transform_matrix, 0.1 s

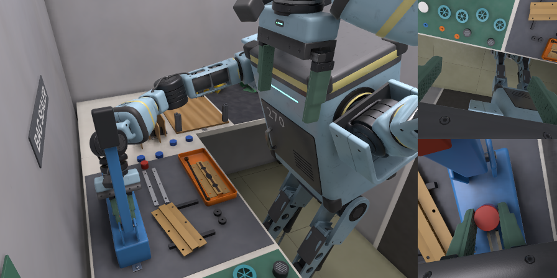R 592 4 923, 0 34 -94, 100 1 0, 28. L 333 289 1345, 0 0 -100, 0 -100 0, 110. Base. Camera 592 634 1529, -31 -79 -53, -93 37 -1
right matrix: -0.009 1.000 -0.001 0.592 0.939 0.009 0.345 0.004 0.345 0.003 -0.939 0.923; gripper: 0.028
left matrix: 1.000 0.000 0.002 0.333 0.000 -1.000 0.001 0.289 0.002 -0.001 -1.000 1.345; gripper: 0.110
base: 0.000 0.000 0.000

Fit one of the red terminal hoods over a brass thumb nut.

right matrix: -0.009 1.000 -0.002 0.591 0.942 0.009 0.335 0.003 0.335 0.001 -0.942 0.904; gripper: 0.000
left matrix: 1.000 0.000 0.000 0.335 0.000 -1.000 0.001 0.289 0.000 -0.001 -1.000 1.344
